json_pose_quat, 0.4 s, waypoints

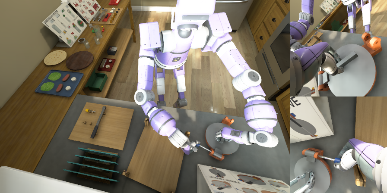R 591 13 803, -27 84 -47, 42 -33 -85, 7, tips 16 32 124, 15 63 125, 6 45 62, -10 43 55. L 573 168 812, 3 -6 -100, 65 76 -3, 21, tips 16 -28 124, 21 -64 126, 4 -64 126, -12 -63 122. Base. Camera 776 -255 1654, -55 0 -83, 11 99 -7
{"right": {"position": [0.591, 0.013, 0.803], "rotation": [0.517, -0.817, -0.257, 0.003], "gripper": 0.007, "thumb": [0.016, 0.032, 0.124], "index": [0.015, 0.063, 0.125], "middle": [0.006, 0.045, 0.062], "ring": [-0.010, 0.043, 0.055]}, "left": {"position": [0.573, 0.168, 0.812], "rotation": [0.024, 0.347, 0.937, -0.024], "gripper": 0.021, "thumb": [0.016, -0.028, 0.124], "index": [0.021, -0.064, 0.126], "middle": [0.004, -0.064, 0.126], "ring": [-0.012, -0.063, 0.122]}, "base": [0.000, 0.000, 0.000]}

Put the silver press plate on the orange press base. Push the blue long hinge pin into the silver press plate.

{"right": {"position": [0.591, 0.013, 0.804], "gripper": 0.000, "thumb": [0.017, 0.045, 0.120], "index": [0.017, 0.050, 0.121]}, "left": {"gripper": 0.031, "thumb": [0.015, -0.024, 0.124], "index": [0.021, -0.070, 0.125], "middle": [0.004, -0.070, 0.126], "ring": [-0.012, -0.070, 0.122]}}
